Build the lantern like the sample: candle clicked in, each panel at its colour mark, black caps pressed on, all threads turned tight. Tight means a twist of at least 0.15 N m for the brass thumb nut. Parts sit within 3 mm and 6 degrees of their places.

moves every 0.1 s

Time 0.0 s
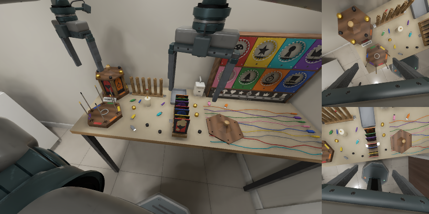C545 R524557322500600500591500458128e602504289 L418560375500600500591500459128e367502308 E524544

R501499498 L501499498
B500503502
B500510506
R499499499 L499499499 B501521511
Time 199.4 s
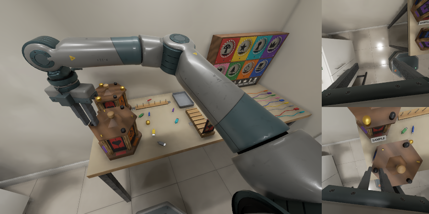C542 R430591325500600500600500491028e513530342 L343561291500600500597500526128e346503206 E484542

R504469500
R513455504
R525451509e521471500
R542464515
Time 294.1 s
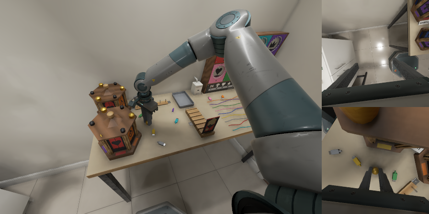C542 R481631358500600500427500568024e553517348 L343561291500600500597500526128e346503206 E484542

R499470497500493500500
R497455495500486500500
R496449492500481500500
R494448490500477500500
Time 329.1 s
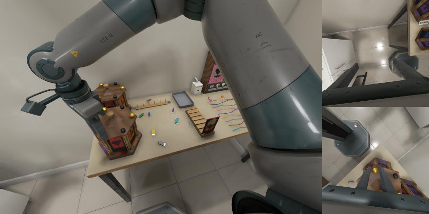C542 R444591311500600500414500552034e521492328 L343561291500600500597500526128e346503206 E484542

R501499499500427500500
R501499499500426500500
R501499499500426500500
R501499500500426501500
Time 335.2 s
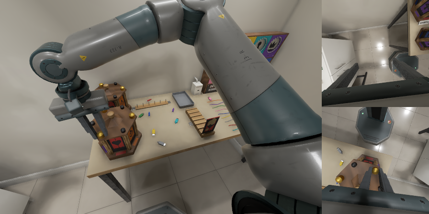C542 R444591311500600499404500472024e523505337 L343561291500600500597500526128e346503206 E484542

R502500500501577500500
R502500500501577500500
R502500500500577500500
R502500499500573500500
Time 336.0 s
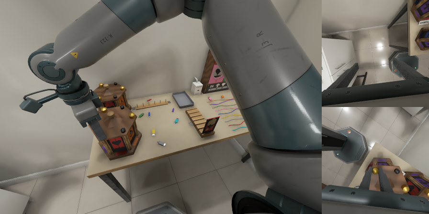C542 R444592311500600500438500578024e521490326 L343561291500600500597500526128e346503206 E484542

hold
hold
R501499499500501500510
hold
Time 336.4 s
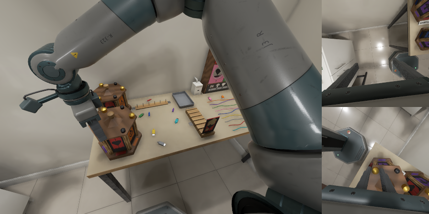C542 R444592311500600500439500579034e521490326 L343561291500600500597500526128e346503206 E484542

hold
hold
R501497500
R502486500
R503471500
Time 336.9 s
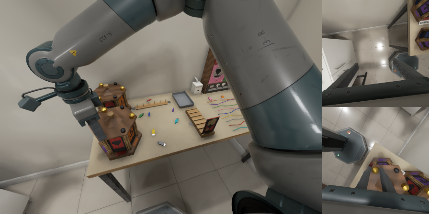C542 R444590311500600500439500579034e521489325 L343561291500600500597500526128e346503206 E484542

R508455501
R516447503
R531450507
R547460511
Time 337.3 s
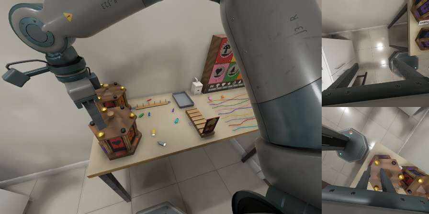C542 R450575312500600500439500579034e529483323 L343561291500600500597500526128e346503206 E484542

R558470515
R564476516
R566478517
R566480517
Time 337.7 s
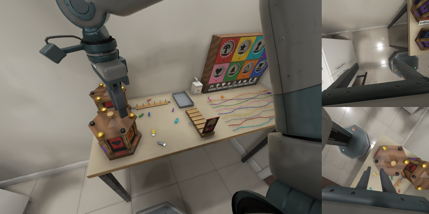C542 R469567317499600500439499579034e549480324 L343561291500600500597500526128e346503206 E484542

R563481516
R559483515
R549486512
R538489509
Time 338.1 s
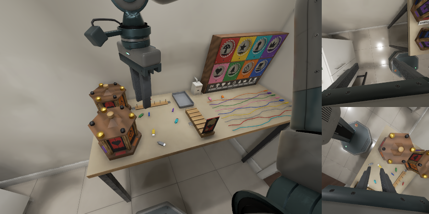C542 R486561322499600500439499579034e569480324 L343561291500600500597500526128e345503206 E484542

R524493505
hold
R505498500
hold
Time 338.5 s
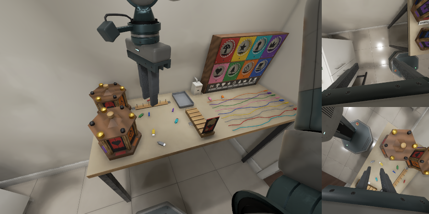C542 R491560323500600500439500579034e575481323 L343561291500600500597500526128e346503206 E484542

hold
hold
hold
hold
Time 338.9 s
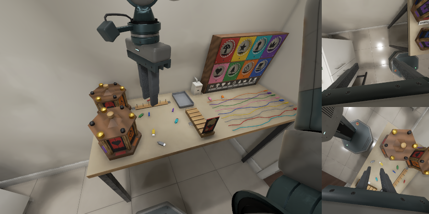C542 R491560323500600500439500579034e575481323 L343561291500600500597500526128e346503206 E484542

hold
hold
hold
hold
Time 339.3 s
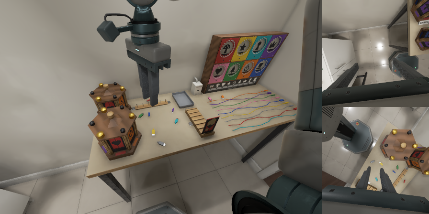C542 R491560323500600500439500579034e575481323 L343561291500600500597500526128e346503206 E484542

done
